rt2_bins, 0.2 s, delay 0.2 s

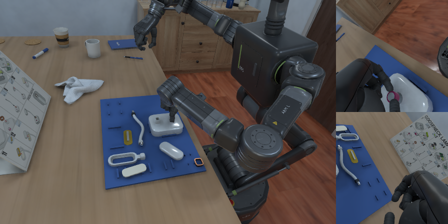R 499 -180 249, -1 1 -100, 85 53 0, 10, tips 18 29 106, 18 64 108, 6 44 74, -10 40 66, -22 39 59. L 432 49 56, 0 0 -100, 35 94 0, 7, tips 18 -31 107, 18 -60 108, 6 -45 63, -11 -43 56, -22 -42 51. Base. Camera 679 696 626, -26 -74 -62, -96 27 8

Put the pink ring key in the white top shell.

0 128 128 128 128 128 128 227 128 128 128 128 128 128 128 128 128 128 128 128 128 128 128 128 127 126 125 133 128 255 128 128 128 128 128 128 128 128 128 128 128 128 128 128 128 128 128 128
